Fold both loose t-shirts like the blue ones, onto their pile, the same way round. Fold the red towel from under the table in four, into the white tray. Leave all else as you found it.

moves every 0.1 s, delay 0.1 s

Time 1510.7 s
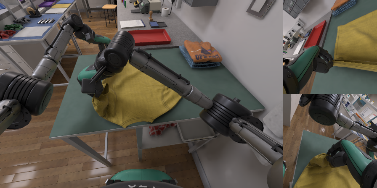C551 R464577316493600503406492534000t517544622i521559625m504555624r488552622l472554610e562571292 L458590394504600503424505435000t517455621i521441625m504443624r488446622l473444610e430555297 E500545

R514496501500503500500 L505497501
R515496501500503500500 L506497501
R515496501500503500500 L506497501
R514496500500503501500 L506497501
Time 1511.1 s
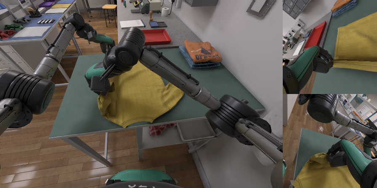C551 R471575316493600503408492539000t517544622i521559625m504555624r488552622l472554610e568571291 L461589395504600503424505435000t517455621i522441625m504443624r488446622l473444610e432554298 E500545

R514496501500504501500 L505497500
R514497501500504500500 L505498500
R514501501500504500500 L506500501
R514504500501504501500 L506501501
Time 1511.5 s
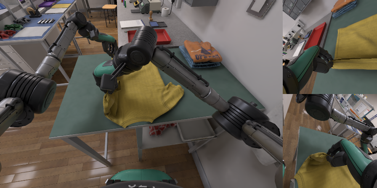C551 R476574317492600504410491543000t516544622i521559625m504556625r488552622l472554610e572572290 L463588395504600503424505435000t517455621i521441625m504443624r488446622l473444610e433554298 E500545

R515506500501504501500 L507502501
R515506500501505501500 L507502501
R514506501501505502500 L507502501
R514506501500504502500 L507502501
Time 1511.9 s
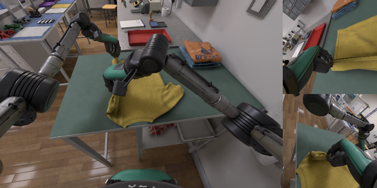C551 R483577317490599506414488549000t516544622i521559625m504556625r488552622l472554610e578574286 L466589395504600503424505435000t517455621i522441625m504443624r488446622l473444610e434554298 E500545

R514506500500504501500l500499500 L507502501
R514506500501505501500 L506502501
R513507500501504501500 L505503501
R511509500501503501500t501515493m501495498 L504503500
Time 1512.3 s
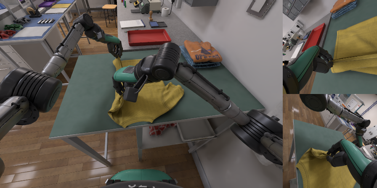C551 R489579318488599508418486555000t516544622i521559625m503556625r488552622l472553610e585577281 L469590396504600503424505435000t517455621i522441625m504443624r488446622l473444610e436553299 E500545

R510510500501503501500 L504503500
R510510499500504500500 L504504501
R510509499500504500500 L503504501
R510509500501503501500 L503503501
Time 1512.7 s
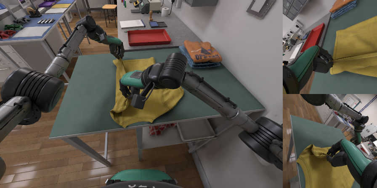C551 R493584318488599509421485559000t516544622i521559625m504556625r488552622l472553610e590578277 L470592396504600503424505435000t517455621i522441625m504443624r488446622l473444610e438554299 E500545

R510510500501503501500 L504504500
R510509500501503501500 L504503500
R506506499500502500500 L502502501
hold
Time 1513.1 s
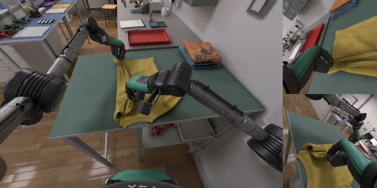C551 R497588318486598511424482562000t516544622i521559625m504556625r488552622l472553610e595580272 L472593396504600503424505435000t517455621i522441625m504443624r488446622l473444610e439554299 E500545

hold
hold
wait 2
R503501502 L504500500
R506504504499500499500 L507501500
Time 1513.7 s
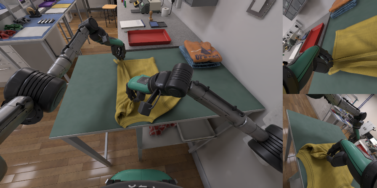C551 R497588318487599511424483562000t516544622i521559625m504556625r488552622l472553610e595580271 L472593396504600503424505435000t517455621i522441625m504443624r488446622l473444610e439554299 E500545

R508506505498501498500 L509502501
R508506504498501498500 L509502501
R508505504 L508502501
R507506503499500499500 L507502501
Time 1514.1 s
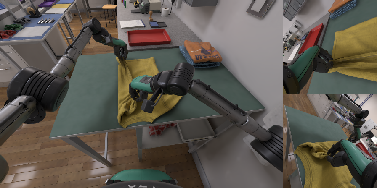C551 R500590320489599509424486563000t516544622i521559625m504556625r488552622l472553610e597579271 L476594397504600503424505435000t517455621i522441625m504443624r488446622l473444610e441553299 E500545

R506506503499500499500 L507502501
R506505503499500499500 L506503501
R504503502 L504502500
hold
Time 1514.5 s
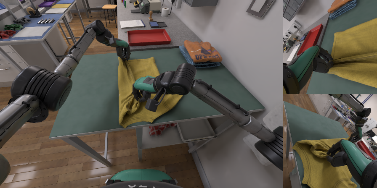C551 R504593322490599508424488563000t516544622i521559625m504556625r488552622l472553610e599579269 L479596397504600503424505435000t517455621i522441625m504443624r488446622l473444610e444553300 E500545

hold
hold
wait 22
R497501498 L497500500
R495502496 L495500500
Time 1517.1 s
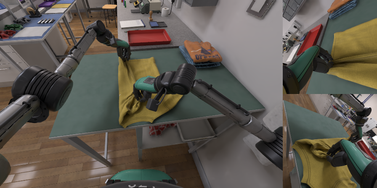C551 R504593322490599508424488563000t516544622i521559625m504556625r488552622l472553610e599579269 L479596397504600503424505435000t517455621i522441625m504443624r488446622l473444610e443553300 E500545

R494503495 L493501499
R494503495 L494501499
R496502497 L496501499
hold
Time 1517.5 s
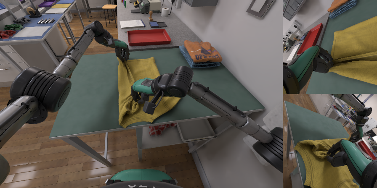C551 R501595320490599508424488563000t516544622i521559625m504556625r488552622l472553610e597580269 L476596397504600503424505435000t517455621i522441625m504443624r488446622l473444610e442554299 E500545

hold
L500499500
Lt500487495
R501499499t501508496i500491497m500498498r500503500l500503500 L502498501t500493497i499508497m500501500r500498500l500498500
R503498498t500498500i500496498m500501499r500506500l500505500 L503497502t498504501i499502499m500498501r500495500l500495500
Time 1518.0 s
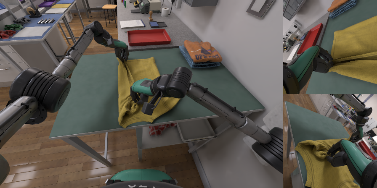C551 R501595320490599508424488563000t516544622i521559625m504556625r488552622l472553610e597580269 L476596397504600503424505435000t517455621i522441625m504443624r488446622l473444610e442554299 E500545

R504497497t499485502i500506500m500508500r500512500l499512500 L504496503t498517503i500493500m500490501r500493499l500489500
R504497498t499482502i500510500m500511500r500508499l500513500 L504496503t498519503i500491500m500489501r500488500l501492500
R502498499t499484502i500510501r500508500 Lt499515502m500492501l500493500
Rt500493501i500505500m500504500r500506500l501505500 Lt500506500l500495500
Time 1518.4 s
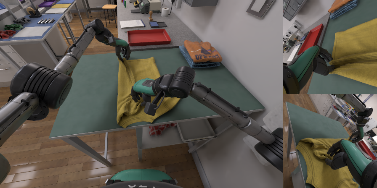C551 R502594319490599508424488563024t515527624i521567625m504567625r488563621l472568610e598579269 L478595398504600503424505435025t515473624i521433625m504433625r488434621l473434610e444551300 E500545

R500499500t500499500i500501500 Lt500501500
Rt500501500
L500499500
hold
R500497500t500498500i500501500m500502500r500502500l500503500 L501497500t500502500i500498500m500498500r500498500l500498500
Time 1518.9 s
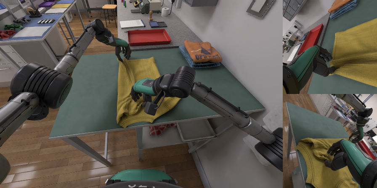C551 R503593319490599508424488563027t515526624i521568625m504568625r488568622l473569610e598579269 L478595398504600503424505435026t515474624i521432625m504432625r488432622l473430610e444551300 E500545

R501492501 L502494500
R501489502 L502491500m500499500
R501488502i500501500 L503490500
R501487502 L503490500
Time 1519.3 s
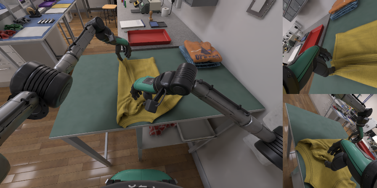C551 R503590320490599508424488563030t515524624i521569625m504569625r488569622l473572610e598578271 L479592398504600503424506435030t515475624i521430625m504431625r488430622l473428610e444550301 E500545

R501487502 L503491500
R501488502 L503491500
R501488502 L503491500
R503487509500499500500t500495500i500505500m500505500r500505500l500505500 L501488496t500505500i500495500m500495500r500495500l500495500
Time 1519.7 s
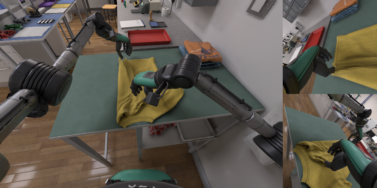C551 R503586321490599508424488563030t515524624i521569625m504569625r488570622l473572610e598577273 L480589398504600503424505435030t515475624i521430625m504431625r488430622l473428610e445549301 E500545

R506484521500498500500 L499485489500501500500
R508484530 L496484484501501499500
R509484533500498499500 L496484483501502499500
R510484533500497499500 L496483482500502499500e482509493
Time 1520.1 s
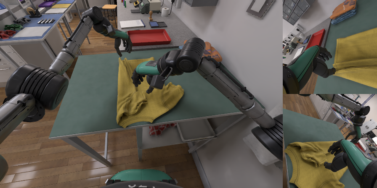C551 R506579329490599507422488562039t515520624i521574625m504574625r488574622l472577610e596573277 L480583394505600505423506436039t515480624i521426625m504426625r488425622l473424610e440553299 E500545

R510483532500498500500 L497482482e483507494
R510483532500498500500 L497483482500502499500e485507494
R510484532500498500500 L497484483
R509483533500498500500 L496483484500502499500
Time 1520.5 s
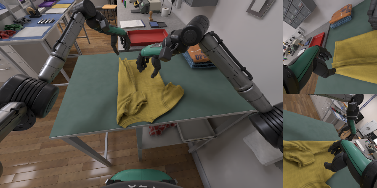C551 R510572343491599506420489559040t515520624i521574625m504574625r488574622l472577610e593568284 L478575387506600505422508438040t515480624i521425625m504426625r488425622l473423610e432558297 E500545

R509484532500498500500 L496483483500502498500
R509484532500498500500 L496482483
R510484532500498499500 L497483483500501499500
R508487524 L498487487
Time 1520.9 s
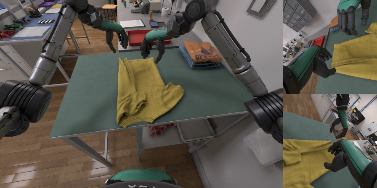C551 R514565358491599505418489556040t515520624i521574625m504574625r488574622l472577610e589561290 L477568379508600506421510440040t515480624i521425625m504426625r488425622l473423610e427560294 E500545

R503493511 L499493494500501500500
R501498502501500500500
hold
hold
